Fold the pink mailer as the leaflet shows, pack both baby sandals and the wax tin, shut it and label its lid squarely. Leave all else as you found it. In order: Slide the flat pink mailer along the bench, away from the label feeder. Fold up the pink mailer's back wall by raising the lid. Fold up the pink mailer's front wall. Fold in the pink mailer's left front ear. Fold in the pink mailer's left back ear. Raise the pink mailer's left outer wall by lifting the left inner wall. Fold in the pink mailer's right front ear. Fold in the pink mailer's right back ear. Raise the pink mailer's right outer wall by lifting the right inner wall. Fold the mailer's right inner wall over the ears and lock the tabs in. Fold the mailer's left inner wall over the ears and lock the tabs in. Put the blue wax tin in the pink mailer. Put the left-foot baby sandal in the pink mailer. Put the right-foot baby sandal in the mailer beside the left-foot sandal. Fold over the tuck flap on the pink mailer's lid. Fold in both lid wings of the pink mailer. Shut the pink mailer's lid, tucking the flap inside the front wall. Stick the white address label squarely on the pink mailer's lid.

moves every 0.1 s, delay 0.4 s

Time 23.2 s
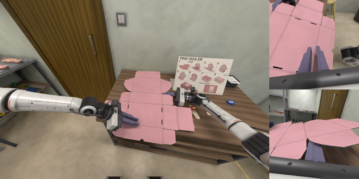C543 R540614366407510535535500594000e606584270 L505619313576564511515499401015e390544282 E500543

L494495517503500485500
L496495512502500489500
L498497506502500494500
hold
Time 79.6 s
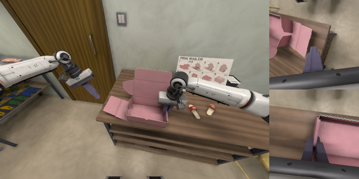C543 R548624326501600501402501519008e610556284 L445611344543590491412540476000e389543281 E500543

L516494497505507504540
L514483497507512506540
L514476497508516506540
L515475498508517505520
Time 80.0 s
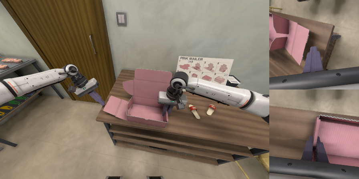C543 R548624326501600501402501519008e610556284 L451621343545589491413542475000e391546282 E500543

L518476498506516503500
L522479496504512501500
R500504499 L525483495503509500500
L526487495502506500500
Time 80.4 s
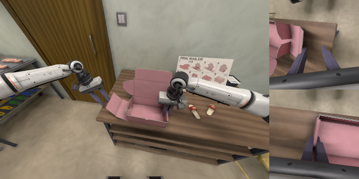C543 R548624326500600501402500519008e610556284 L457613342536593493407536497056e393540285 E500543

L527490495501503499500
L527494495
L526497495
L523500496e512495507
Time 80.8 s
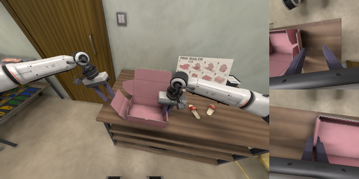C543 R548624326501600501402501518008e610556284 L467605340533594493407534516056e397537288 E500543

L518502497e510497506
L511502498
hold
hold
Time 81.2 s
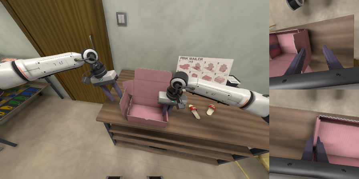C543 R548624326501600501402501518008e610556284 L479602338534594494408534517056e402535291 E500543

hold
L511500500
L522501499
L524507498
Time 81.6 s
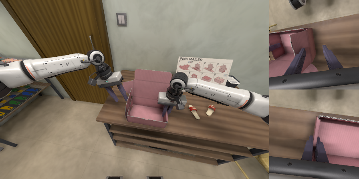C543 R548625326501600501402501518008e610556284 L483603337534594493408534517056e404536292 E500543

L521514497
L521517496
L520517496500500499494
L516516497500500500500
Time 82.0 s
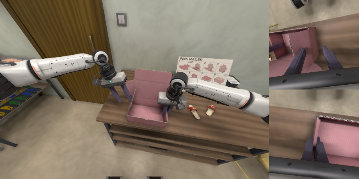C543 R548625326501600501402501519008e610556284 L490604336534594493408534517056e409537295 E500543

L510517499500500503500
L505518500501500507500
L501518500502500510500
L500516500503500512500
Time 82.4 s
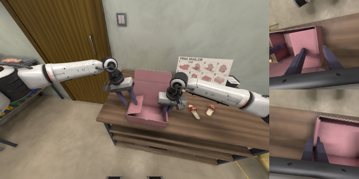C543 R548625326501600501402501518008e610556284 L498611335534594494408534517056e414540297 E500543

L499515500503500513496
L498512500502500514500
Re499501501 L497511500502500515495e531492505
L495510501503500516494
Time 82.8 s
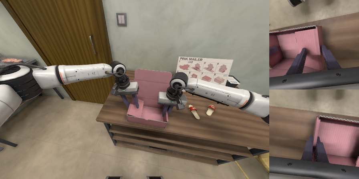C543 R548625326501600501402501518008e610556284 L499618335520598496404521518050e422540300 E500543

L495507501503500515500
L495504501502499512500
L496503501502500510495
L495502501
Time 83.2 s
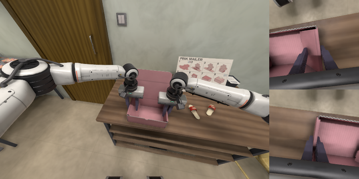C543 R548625326501600501402501518008e610556284 L498622335497600500402497519040e435536302 E500543

L496502501500500501495
L494502502
L494501501500500500495
L494501501
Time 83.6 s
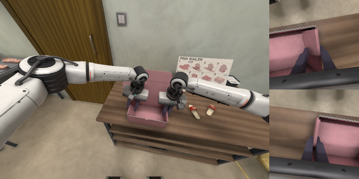C543 R548625326501600501402501519008e610556284 L496622335483598503403483518036e442535302 E500543

L495501502500500501495
hold
L496501501500499502495
L496501501
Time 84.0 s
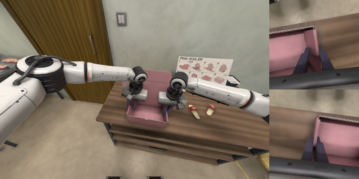C543 R548625326501600501402500518008e610556284 L495623336484599503403484518029e440535302 E500543

L496501501500500502495
L497501501500500499500
L498501501499500496495
L499501500498499494500
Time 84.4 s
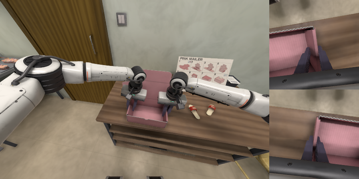C543 R548625326500600501402500519008e610556284 L494622336485599502403485518025e440535302 E500543

L500501500499499493495
L500501500499500494500
L499501501499500496495
hold
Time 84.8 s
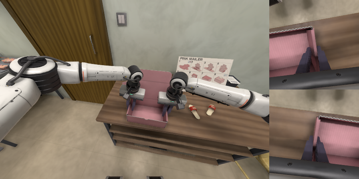C543 R548625326501600501402500519008e610556284 L494622336493600501402493518019e435536302 E500543

L500501501500500500496
hold
L500501500500500501496
hold
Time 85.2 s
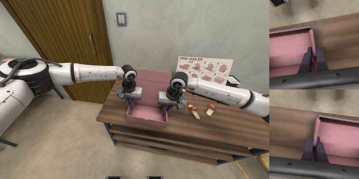C543 R548625326501600501402500518008e610556284 L494622336500600500402501518013e430537301 E500543

L500501500500500501504
hold
hold
hold
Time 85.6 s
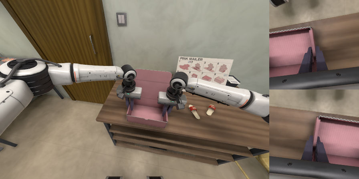C543 R548625326501600501402500518008e610556284 L494622336501600500402501518011e430537301 E500543

L500501500500500501504
L500503500500500501505
L499508500
L499513500500500501505
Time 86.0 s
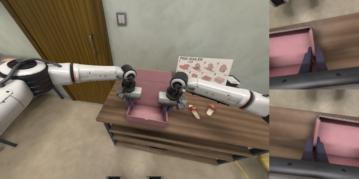C543 R548625326501600501402500518008e610556284 L494622336501600500402501518010e430537301 E500543

L499517500
L498520500
L498521499
L498521499
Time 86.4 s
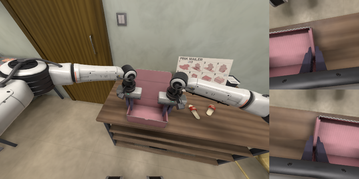C542 R548625326501600501402500518008e610556284 L494623336499600500402500519009e430537302 E500543

L498522499
L498521499
hold
L498515498
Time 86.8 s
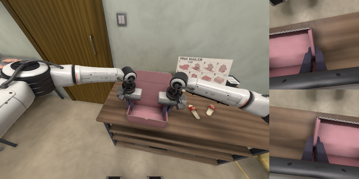C542 R548625326501600501402500518008e610556285 L494625337500600501402500519009e431538302 E500543

L499507498
L500503498
L500502498
hold
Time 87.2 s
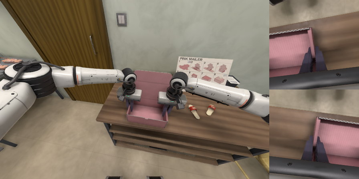C542 R548625326501600501402500518008e610556285 L494626337500600501402500519008e431539302 E500543

hold
R500494500 L500492498499500500500
R500483500 L500481499
R500471501500500499500 L500471501
R500468501 L500469501
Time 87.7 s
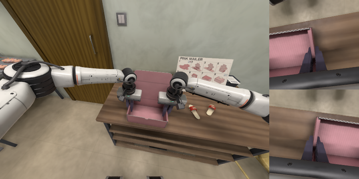C543 R548625326501600501402501518008e610556284 L494626336500600501402500518008e431539301 E500543

R500473501 L500474501
R500481500500500499500 L500482500500500501500
R500490500 L500491500
hold
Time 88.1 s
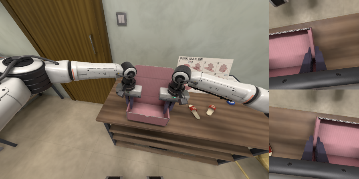C543 R548614326501600500402501518008e610551285 L494616336500600500402500518008e429533301 E500543

hold
hold
L500500500
B500500499
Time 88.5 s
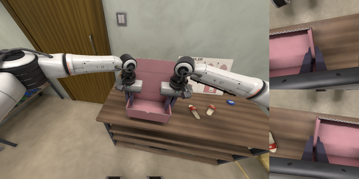C543 R548609326501600500402501518008e610549285 L494611336500600500402500518008e429531300 E500543

B500500494
B500500487
B500500480
B500500473
B500500467
L501500500 B500500461
